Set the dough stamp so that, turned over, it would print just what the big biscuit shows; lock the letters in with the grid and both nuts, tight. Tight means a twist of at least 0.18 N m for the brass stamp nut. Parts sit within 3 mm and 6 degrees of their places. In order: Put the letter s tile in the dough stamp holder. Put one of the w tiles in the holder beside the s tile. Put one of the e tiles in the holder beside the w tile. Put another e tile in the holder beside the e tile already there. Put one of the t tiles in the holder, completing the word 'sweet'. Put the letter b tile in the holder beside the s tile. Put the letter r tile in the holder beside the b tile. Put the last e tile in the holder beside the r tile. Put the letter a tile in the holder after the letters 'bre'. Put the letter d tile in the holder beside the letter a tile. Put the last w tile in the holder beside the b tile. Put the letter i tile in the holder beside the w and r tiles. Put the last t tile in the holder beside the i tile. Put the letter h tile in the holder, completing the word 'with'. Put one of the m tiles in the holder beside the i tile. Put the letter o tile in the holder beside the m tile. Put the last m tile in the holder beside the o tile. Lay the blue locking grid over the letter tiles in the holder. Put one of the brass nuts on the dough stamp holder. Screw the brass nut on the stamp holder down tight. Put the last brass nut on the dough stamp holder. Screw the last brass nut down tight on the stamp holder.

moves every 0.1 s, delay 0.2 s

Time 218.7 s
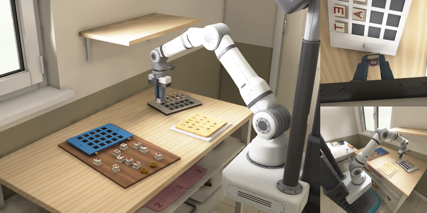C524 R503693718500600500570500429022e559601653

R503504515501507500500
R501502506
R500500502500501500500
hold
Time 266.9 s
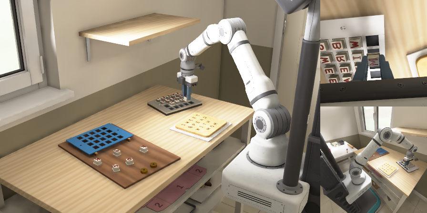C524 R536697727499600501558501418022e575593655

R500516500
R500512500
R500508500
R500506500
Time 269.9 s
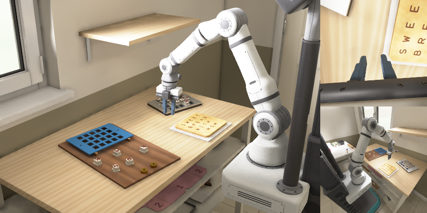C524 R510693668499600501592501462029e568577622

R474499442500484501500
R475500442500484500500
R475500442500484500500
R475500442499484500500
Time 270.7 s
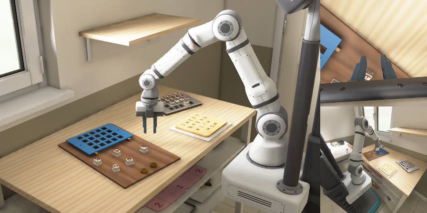C524 R488693620499600501600501506029e560578603

R475505442499484500500
R477507446499486500500
R480509455499488500500
R486509468500491500500
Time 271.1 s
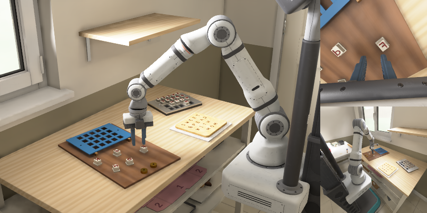C524 R478695596499600500596501528029e552582594

R491506481500495500500
R496503490499497501500
R499501496499499501500
hold
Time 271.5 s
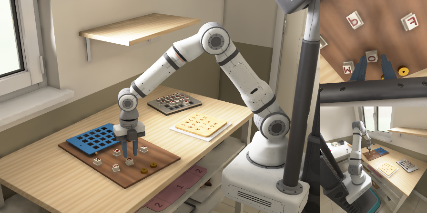C524 R473698584499600501592501538029e548585589

hold
R500500501
hold
hold
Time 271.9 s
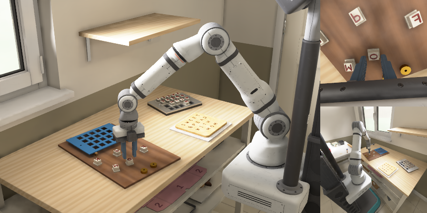C524 R473698584498600500592502539029e548585589

hold
R500500501
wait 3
R500507499
R500514499500499500500
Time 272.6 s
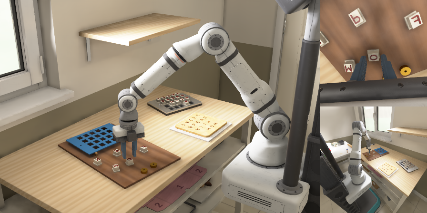C524 R472698584498600500592502539029e548585590

R500515499
R500510500
R500505500
hold
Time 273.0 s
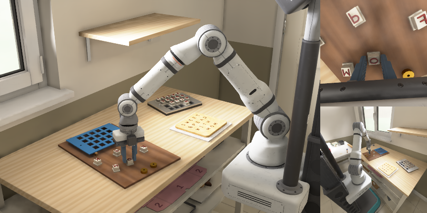C524 R472703584498600500592502539029e546587589

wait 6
R500500499500500500471
hold
hold
hold
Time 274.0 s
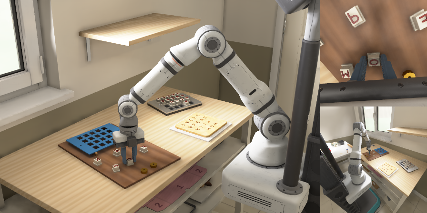C524 R472704584498600500592502539026e545587589

hold
hold
R501496500
R501491500
R500485500
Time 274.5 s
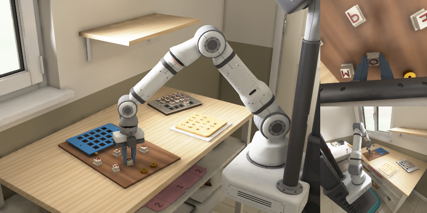C524 R472703584498600500592502539022e546587589

R499481500
R502482506500498500500
R506486515500495500500
R511489528500490499500
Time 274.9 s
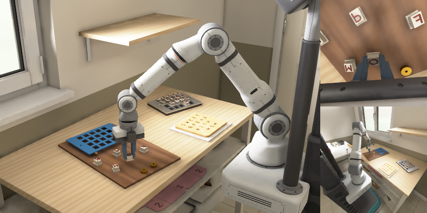C524 R473697584498600500592502540022e549584590

R516490540500485499500
R521491550500481500500
R524493557500479500500
R525495560500478500500
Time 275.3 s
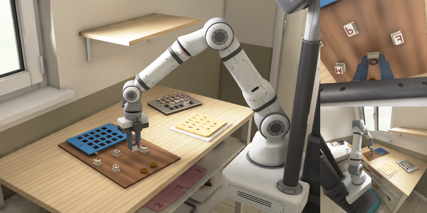C524 R479693599499600499582502557022e555580596

R524497562501477500500
R524498562501477500500
R525500562501477500500
R525500562501477500500
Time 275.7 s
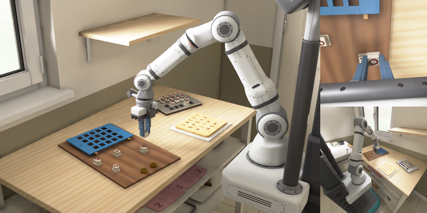C524 R489691624498600499560502580022e562577606

R525500561501477499500
R525500561501477499500
R524500562501477500500
R525500562500477500500
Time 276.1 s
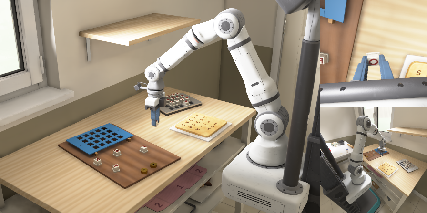C524 R499691649499600499532501595022e566577615

R525500562501477500500
R524500562501477500500
R524500562501477500500
R524500562501477499500
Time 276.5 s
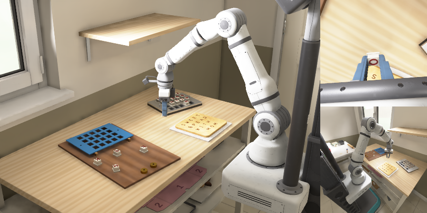C524 R510691674498600500500500600022e569579626

R524501562501477499500
R524503562501477500500
R524506562501477500500
R523508556501479500500
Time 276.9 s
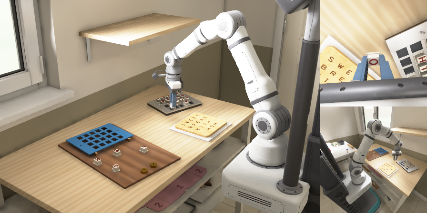C524 R520692699499600500468500595022e571584639

R519509547501482500500
R513509534501487500500
R508507521500492500500
R504504511500496500500
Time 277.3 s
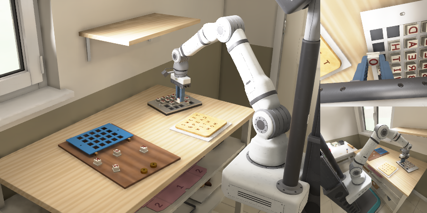C524 R528695719499600500445499584022e572591651

hold
hold
hold
hold
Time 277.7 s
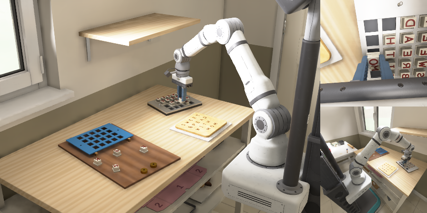C524 R529696722499600500442499582022e572592653

R500506500
R500513500
R500516500
R500513500
R500508500
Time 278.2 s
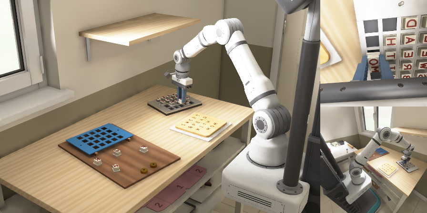C524 R529700722499600500442499582022e571594654

R500506500
hold
hold
hold
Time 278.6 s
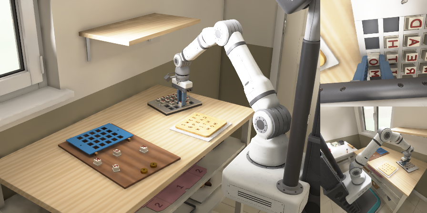C524 R529703722499600500442499582022e571595655

R500501499500500500510
R500501499500500500507
hold
hold
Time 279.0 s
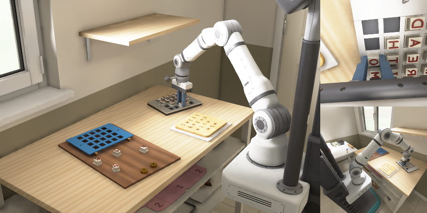C524 R529703722499600501442499582029e571595655

R500494500
R500485500
R498480495
R494484486500501500500
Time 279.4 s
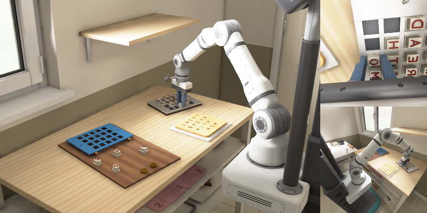C524 R529701722499600501442499582029e571594654

R488489473
R482491460500502500500
R477491450500502500500
R474492443500503500500
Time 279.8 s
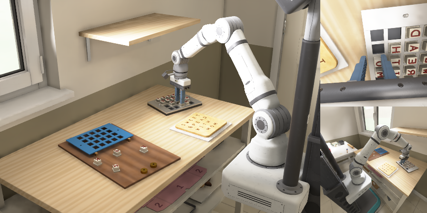C524 R525696712499600501444499583029e571589647

R473495440
R473496438500503500500
R473498438499503500500
R473499439499503500500
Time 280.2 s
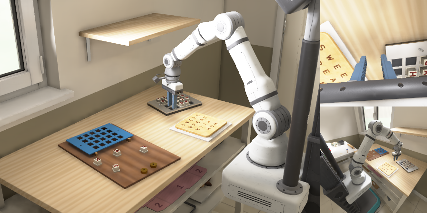C524 R513693688499600501447499585029e568582633

R473500439499502500500
R473499439500502500500
R473499439500503501500
R473500439499503501500
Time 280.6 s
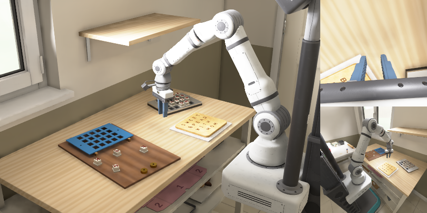C524 R502693663500600501450499587029e565579622

R473500439499503500500
R472500439499503500500
R472500439500503500500
R473499439
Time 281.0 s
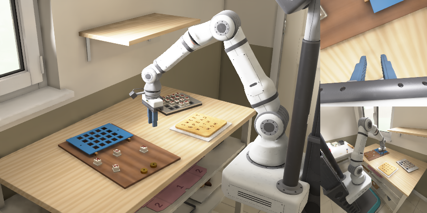C524 R491693638499600501454499589029e561579612

R472499439499502500500
R472500439499503501500
R472501439499503501500
R473502439500503500500
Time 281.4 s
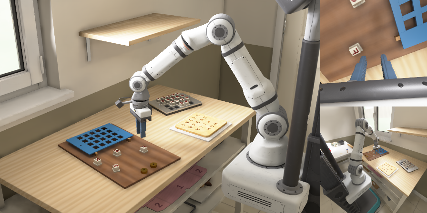C524 R479693613499600500457499590029e555581602

R473503439500503500500
R472506439499503500500
R475507444499502501500
R479509453499502500500
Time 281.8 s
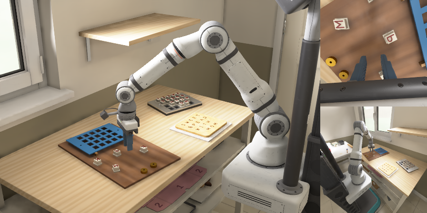C524 R468694588499600500461499592029e547586591

R485508466
R490506480
R495504490500500501500
hold
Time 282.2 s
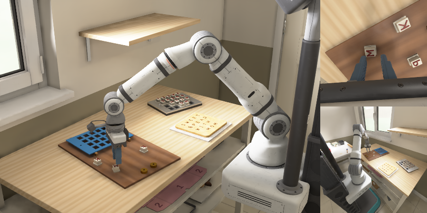C524 R461698573500600500463500593029e540592584

hold
hold
hold
hold
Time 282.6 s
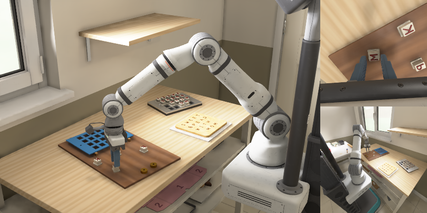C524 R461698572499600500463500593029e540592584

R500507500
R500514500
R500515500
R500511500
hold
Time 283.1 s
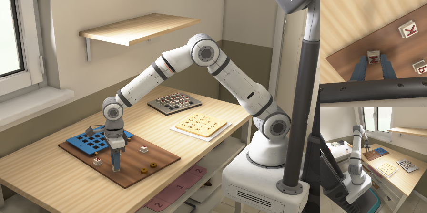C524 R461702572499600500463500593029e539594583

R500502500
hold
hold
R500500500500500500471
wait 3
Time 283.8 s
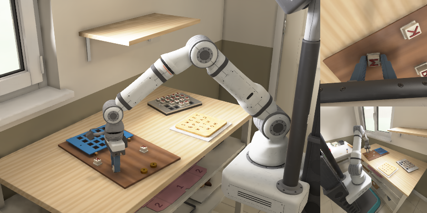C524 R460704572499600500463500593027e538594583

hold
hold
R501496500
R501491500
R500485500
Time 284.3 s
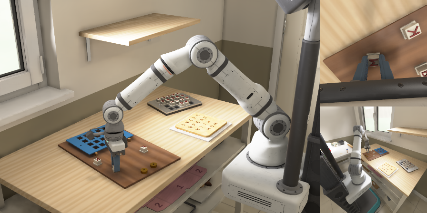C524 R460704572499600500463500593022e538594583

R499481500
R502482505500503500500
R506486514500508500500
R512490527500516500500
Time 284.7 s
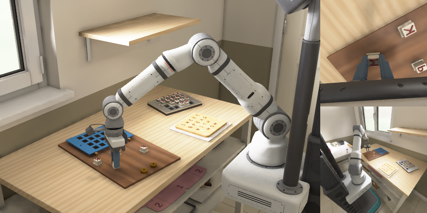C524 R460698572499600500463500593022e541591584

R516491539500522500500
R520491549500528501500
R523492555500531501500
R525495559500533500500
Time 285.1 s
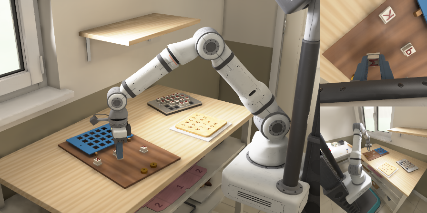C524 R466693584498600500486500599022e547586591

R525497560501534500500
R525499560501535499500
R525499559500534500500
R525499559500534500500
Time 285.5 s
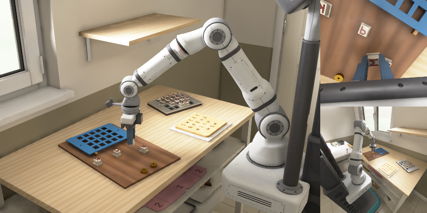C524 R476692608498600501533500594022e554581601

R525499559501534500500
R526500559501534500500
R525500559500534500500
R525499559500534500500
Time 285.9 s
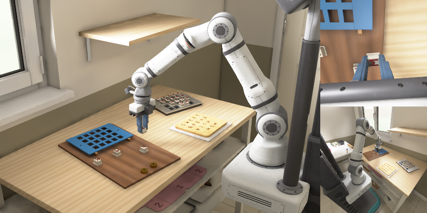C524 R486691632498600501574500568022e560579610

R525499559500534500500
R525500559501534500500
R525500559501534500500
R524500559500534500500
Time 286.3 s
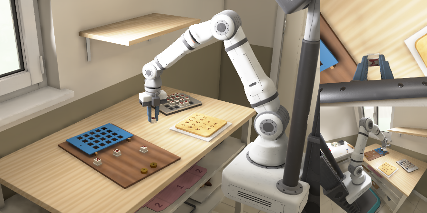C524 R497691657498600501597501526022e564579620

R524500559500534500500
R525501560500534500500
R525501559500533500500
R525503559500533500500
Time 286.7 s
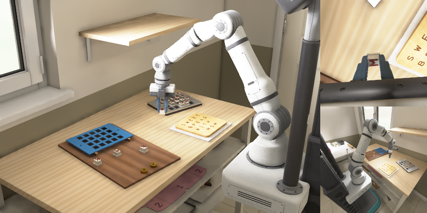C524 R507691681499600501597501477022e567582631

R524505559500534500500
R523508554500531500500
R519509546500526500500
R514508532501519500500
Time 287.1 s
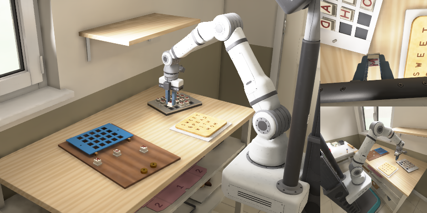C524 R517693705499600500576501435022e569588644

R508506520501512500500
R504503510501506500500
R502501504500502500500
hold
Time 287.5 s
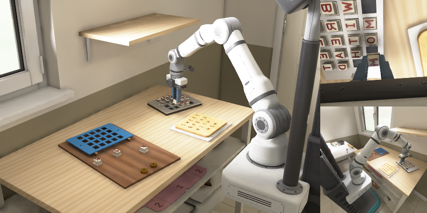C524 R523696717499600501558501419022e569592650

hold
hold
R499507499
R499513499
R499516499
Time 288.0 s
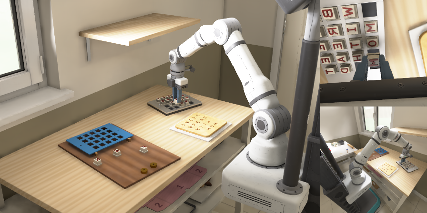C524 R523696718499600501558501418022e569592651

R500513500
R501509500
R501507500
hold
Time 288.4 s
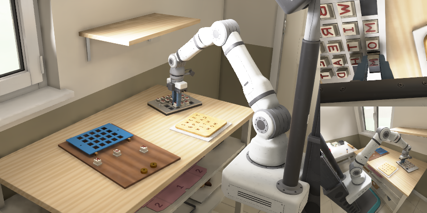C524 R523702718499600501558501418022e568594652

hold
hold
R500500500500500500510
R500500500500500500507
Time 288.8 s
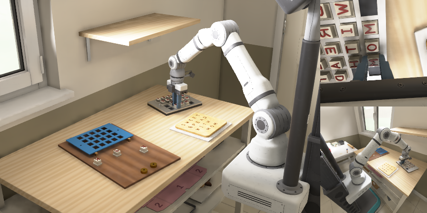C524 R523703717499600501558501418022e568595653

hold
hold
R500497500
R500491500
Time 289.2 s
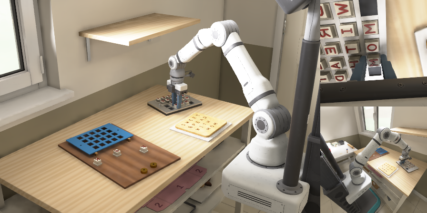C524 R523703717499600501558501418029e568595653

R500486500
R500485500
R500489500
hold
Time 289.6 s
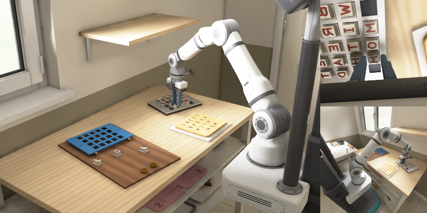C524 R523699717499600501558501418029e569593651

hold
hold
R493496492500496500521
R485492483500492500500
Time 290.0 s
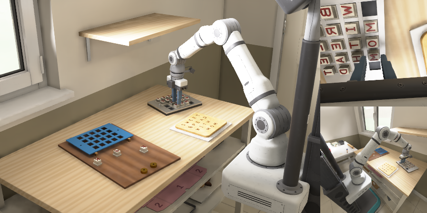C524 R523698717499600501558501418029e569593651

R475489472500487500500
R468490465500484500500
R462492458500481500500
R458494454500479500500
